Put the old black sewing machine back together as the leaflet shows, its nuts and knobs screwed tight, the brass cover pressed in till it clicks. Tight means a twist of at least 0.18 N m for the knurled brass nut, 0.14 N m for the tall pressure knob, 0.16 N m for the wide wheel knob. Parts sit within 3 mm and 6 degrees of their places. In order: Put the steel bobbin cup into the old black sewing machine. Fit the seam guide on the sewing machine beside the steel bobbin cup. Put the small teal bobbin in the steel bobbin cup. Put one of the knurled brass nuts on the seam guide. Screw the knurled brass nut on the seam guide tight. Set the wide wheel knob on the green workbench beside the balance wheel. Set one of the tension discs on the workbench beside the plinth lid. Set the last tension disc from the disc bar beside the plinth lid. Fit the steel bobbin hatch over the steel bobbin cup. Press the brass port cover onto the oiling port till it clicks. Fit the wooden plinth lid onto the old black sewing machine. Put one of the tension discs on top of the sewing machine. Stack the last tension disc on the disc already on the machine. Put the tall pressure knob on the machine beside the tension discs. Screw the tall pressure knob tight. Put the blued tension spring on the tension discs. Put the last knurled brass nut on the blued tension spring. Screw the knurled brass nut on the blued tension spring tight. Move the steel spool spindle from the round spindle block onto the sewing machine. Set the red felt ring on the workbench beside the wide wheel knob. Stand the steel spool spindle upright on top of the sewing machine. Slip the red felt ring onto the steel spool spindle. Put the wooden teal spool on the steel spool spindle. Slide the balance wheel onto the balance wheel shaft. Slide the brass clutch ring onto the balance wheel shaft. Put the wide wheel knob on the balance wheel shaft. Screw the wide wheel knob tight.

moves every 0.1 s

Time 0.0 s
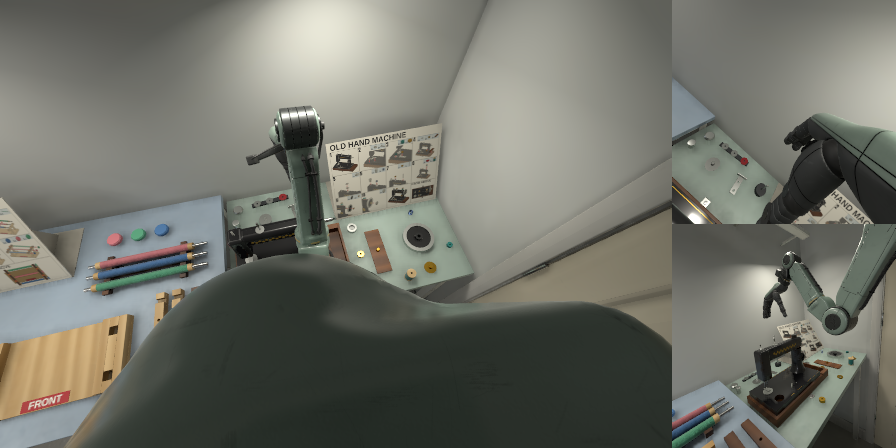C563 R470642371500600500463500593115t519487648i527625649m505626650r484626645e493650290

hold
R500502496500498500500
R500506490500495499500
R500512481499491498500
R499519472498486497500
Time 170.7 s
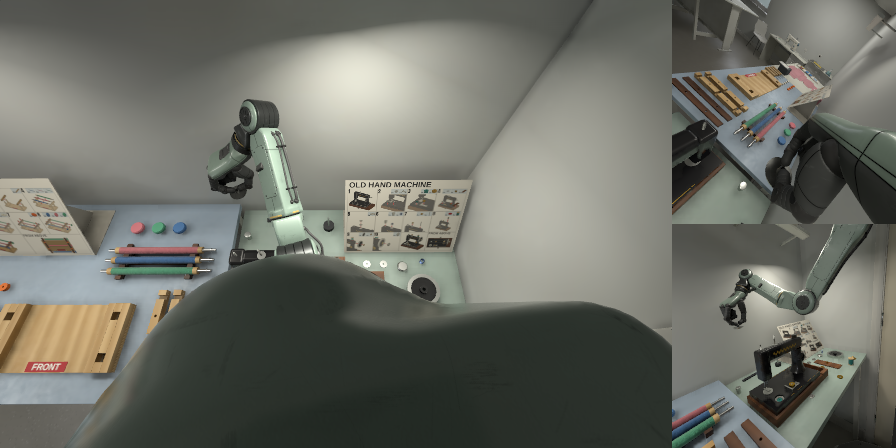C563 R430661363500600500401499483000t522542629i525567631m508554576r487551567e482643300

R501499499 B473500500
B462500500
B454500500
B451500500
B452500500
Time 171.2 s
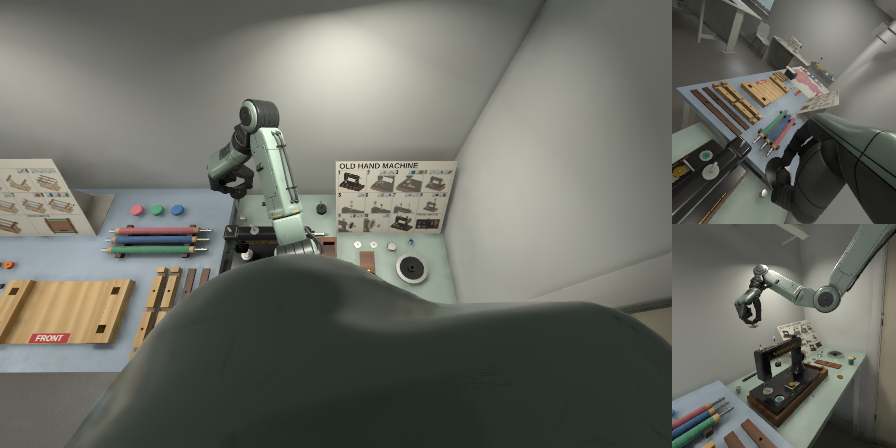C563 R430660363499600500401499483000t522542629i525567631m508554576r487551567e481643304

B459500500
B470500500
B484500500
hold
hold
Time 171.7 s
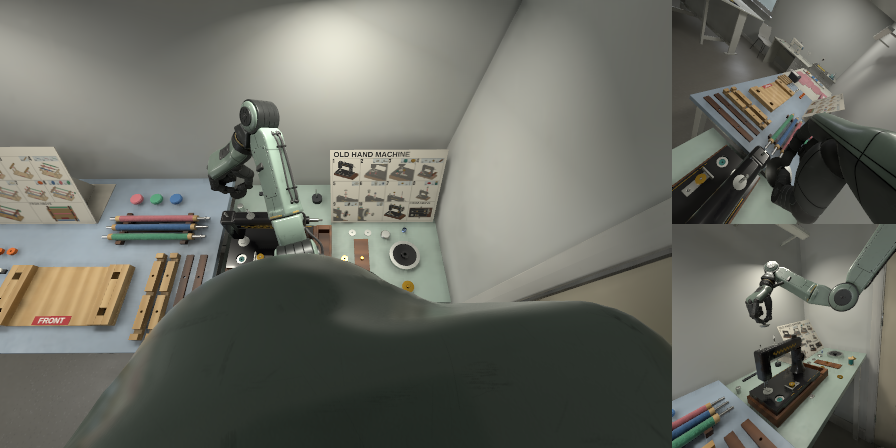C563 R430660363499600500401499483000t522542629i525567631m508554576r487551567e482643301

hold
hold
hold
R501499495500504498500
R501501493499509496500
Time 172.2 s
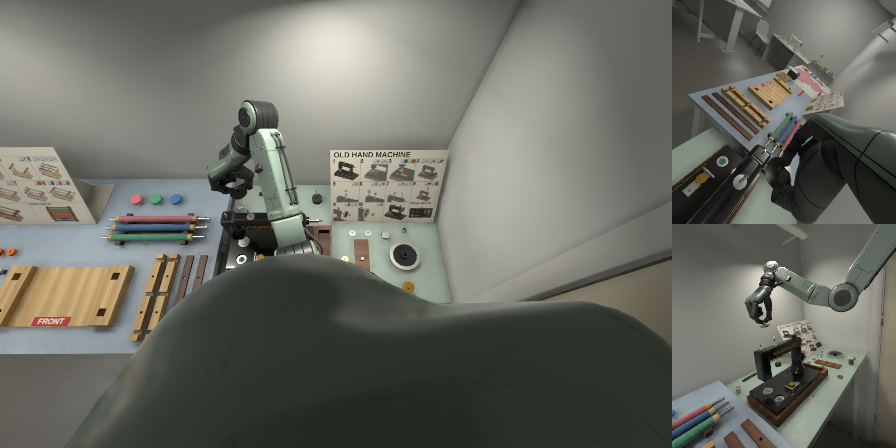C563 R430661362501600500401501487000t522542629i525567631m508554576r487551567e482643300

R501503489497515494500
R502503484497520492500
R502502479497525491500
R502502476497528490500
R501504476498528490500
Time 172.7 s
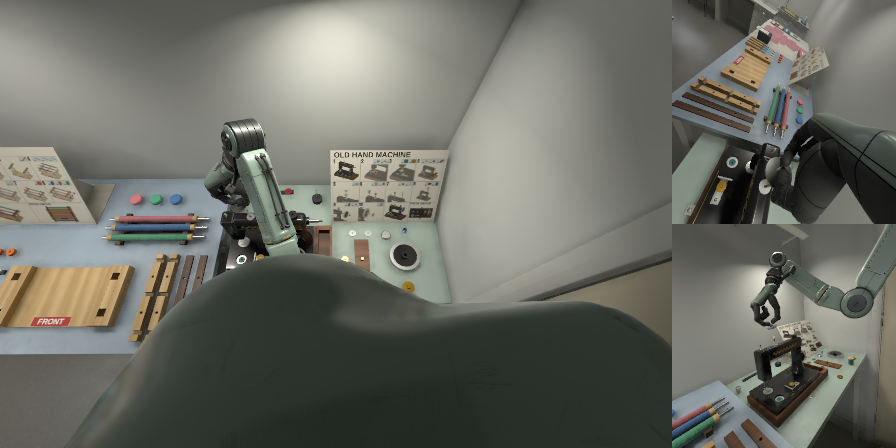C563 R432662353514599491405516526000t522542629i525567631m508554576r487551567e481649289

R500506477499528490500
R499508477499529491500
R498510477499530492500
R498513477500529493500
R497515477501529494500
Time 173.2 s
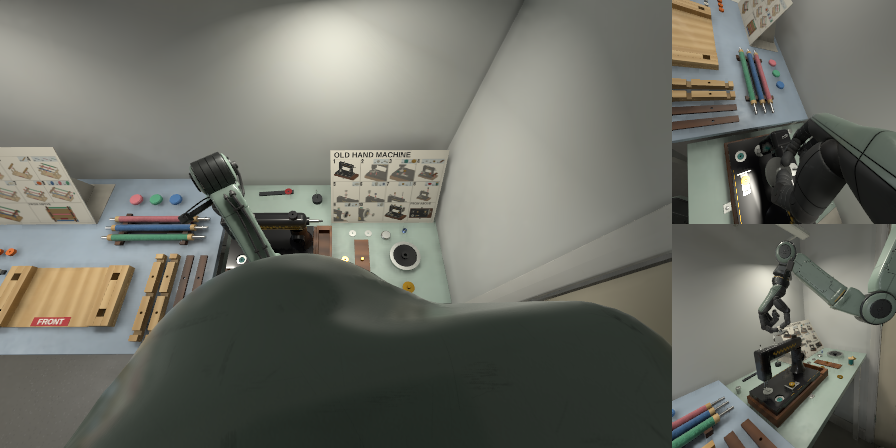C563 R432668338521595478441530575000t522542629i525567631m508554576r487551567e480654275

R496518478502530494500
R495519480503530495500
R494520481504530496500
R494520483505529496500
R493522484506529497500
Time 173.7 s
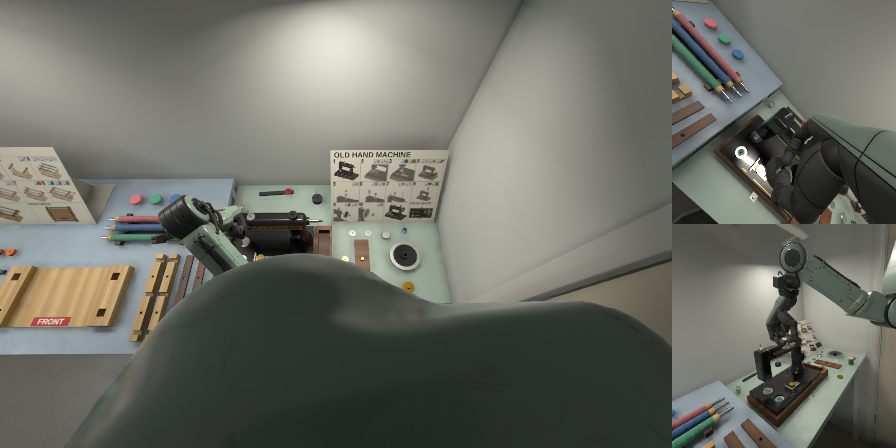C563 R429679327515596475495526596000t522542629i525567631m508554576r487551567e481658263

R492523486506530498500
R492524489507530499500
R491525492507529499500
R491528496508529500500
R490531500509529500500
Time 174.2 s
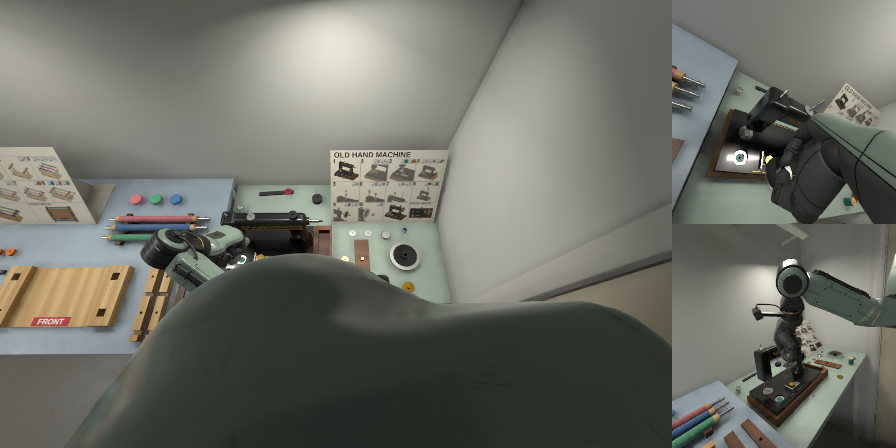C563 R424694323504599484549512586000t522542629i525567631m508554576r487551567e479658259

R489535506510529501500
R490538511510527501500i501492494
R492539515508521501500
R493540519507515501500
R495535517505509500500
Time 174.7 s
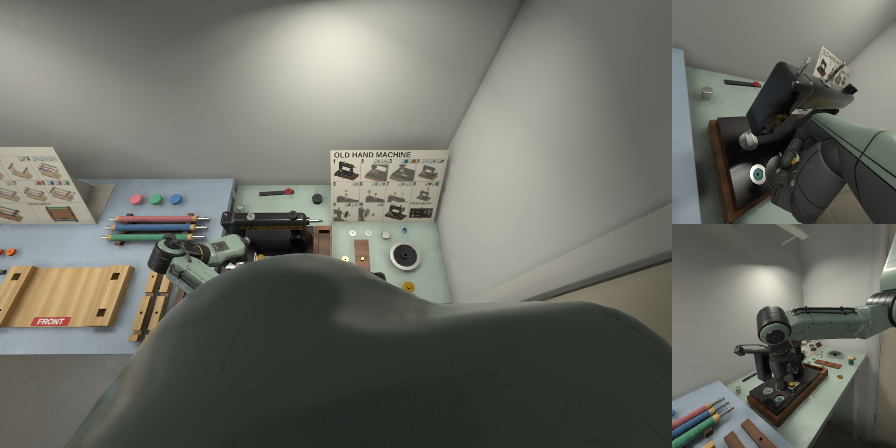C563 R418716331500600498579501561000t522541630i525566629m508554576r487551567e470655263

R497528512503503500500
R499519506i501493497
R500510502
R501504500
R500501500
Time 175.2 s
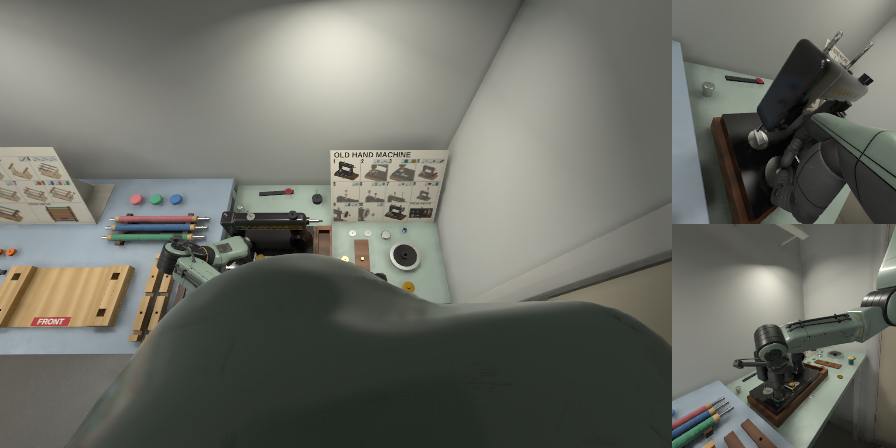C563 R418723334500600500580500560000t522541630i525566630m508554576r487551567e467654266

hold
hold
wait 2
R500501500
R500503502
R499505502
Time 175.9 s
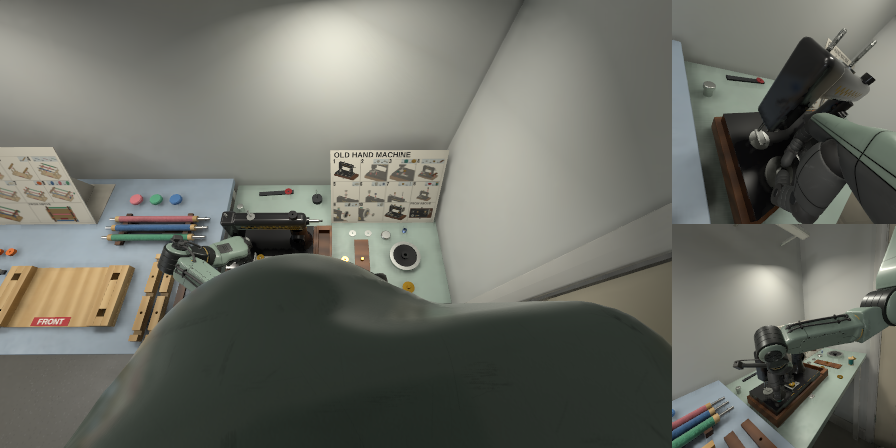C563 R418724334500600500580500560000t522541630i525566630m508554576r487551567e467654266

R499505501
R499505500
R500505500
R500503500
hold
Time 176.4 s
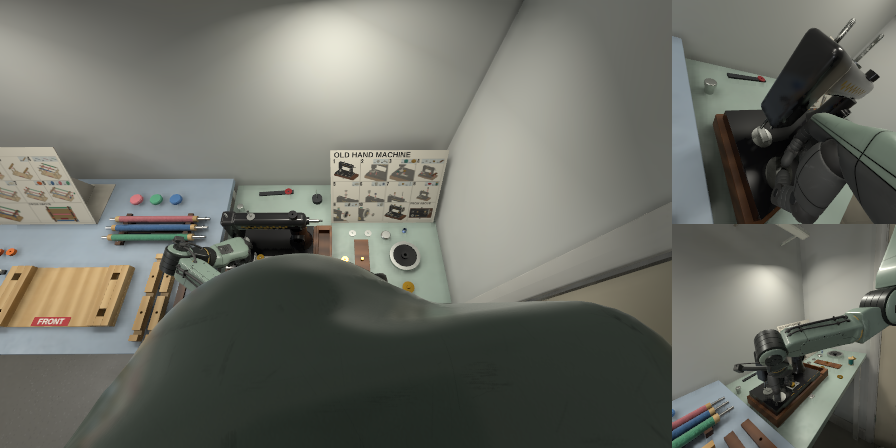C563 R417726334500600500580500560000t522541630i525566630m508554576r487551567e466653267

R500502501
hold
Ri501494497
R500499500500501500500t501504499i501497499
Rt500499500i500500499
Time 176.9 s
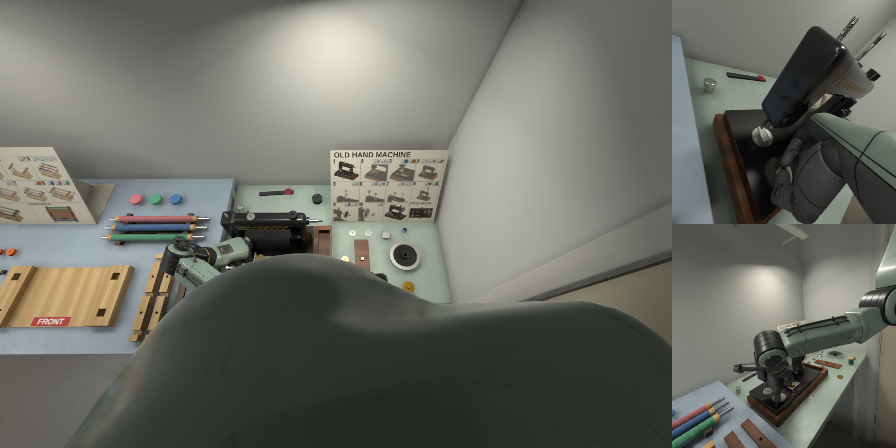C563 R417727334500600500580500559000t522541629i525567631m508554576r487551567e466653267

Ri500501500
R500499500t500498500
R502493499t500498500i499503500m500499502r500499502
R504485498t500496500i499507500m500499506r500498506
R512479496499502502500t500498500m500498509r500497508
